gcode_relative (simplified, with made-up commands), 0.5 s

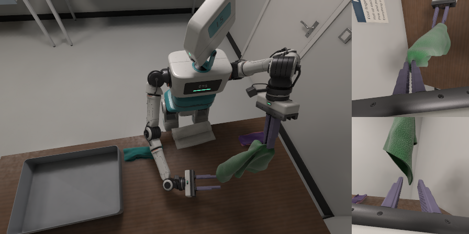R 608 -8 981, 18 92 34, 98 -20 0, 39. L 562 91 1344, 59 1 -81, -81 -1 -59, 6. Base. Camera 718 -305 1888, -49 15 -86, 19 98 6

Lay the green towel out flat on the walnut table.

T1 G91 G1 X4.9 Y24.7 Z8.7 A0.1 B-0.1 C-0.4 S34.5
T2 G91 G1 X0.0 Y0.0 Z0.0 A0.0 B0.0 C0.0 S4.3
